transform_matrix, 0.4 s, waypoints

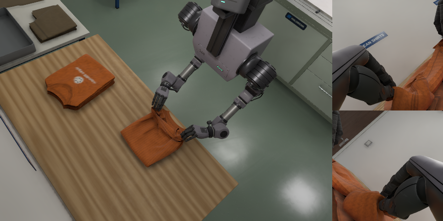R 254 -107 73, 72 35 -60, 46 40 79, 0, tips 15 38 124, 21 53 126, 5 53 126, -11 49 122, -28 48 110. L 255 112 74, 72 -35 -60, -47 39 -79, 0, tips 14 -42 125, 21 -52 126, 5 -51 126, -11 -47 122, -28 -49 110. Base. Camera 923 413 1362, -45 -31 -84, -74 65 16
right matrix: -0.517 0.460 0.722 0.254 0.846 0.399 0.353 -0.107 -0.126 0.793 -0.596 0.073; gripper: 0.000; thumb: 0.015 0.038 0.124; index: 0.021 0.053 0.126; middle: 0.005 0.053 0.126; ring: -0.011 0.049 0.122; little: -0.028 0.048 0.110
left matrix: -0.517 -0.466 0.718 0.255 -0.848 0.394 -0.355 0.112 -0.118 -0.792 -0.599 0.074; gripper: 0.000; thumb: 0.014 -0.042 0.125; index: 0.021 -0.052 0.126; middle: 0.005 -0.051 0.126; ring: -0.011 -0.047 0.122; little: -0.028 -0.049 0.110
base: 0.000 0.000 0.000

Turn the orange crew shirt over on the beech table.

right matrix: -0.521 0.480 0.706 0.245 0.845 0.407 0.347 -0.106 -0.120 0.777 -0.618 0.063; thumb: 0.021 0.079 0.101; index: 0.019 0.027 0.113; middle: 0.005 0.040 0.119; ring: -0.010 0.047 0.121; little: -0.029 0.049 0.109
left matrix: -0.524 -0.482 0.702 0.246 -0.844 0.403 -0.353 0.113 -0.113 -0.778 -0.618 0.066; thumb: 0.021 -0.083 0.100; index: 0.019 -0.026 0.113; middle: 0.005 -0.039 0.119; ring: -0.010 -0.046 0.122; little: -0.029 -0.049 0.110
